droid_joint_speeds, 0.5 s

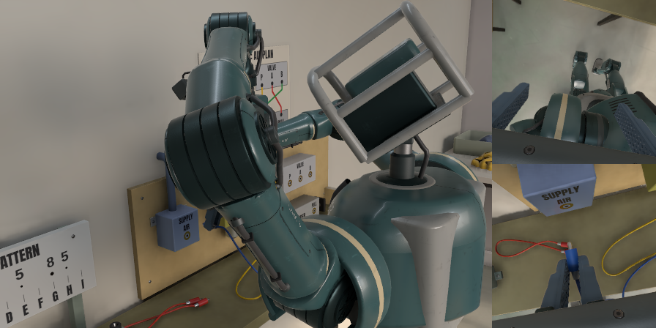R joints 114 24 -106 97 -90 74 -106, 523 -66 218, 38 0 -92, -1 -100 0, 13. L joints 10 137 47 115 -20 105 -127, 199 208 456, 0 0 -100, 0 -100 0, 110. Torso joints 438. Base. Camera -276 752 677, 62 -74 -27, -77 -64 -3

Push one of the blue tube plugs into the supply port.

[-0.19, -0.11, -0.08, -0.21, -0.13, -0.14, -0.04, 1.00, 0.00, 0.00, 0.00, 0.00, 0.00, 0.00, 0.00, 0.00, 0.000, 0.000, 0.000, 0.000]
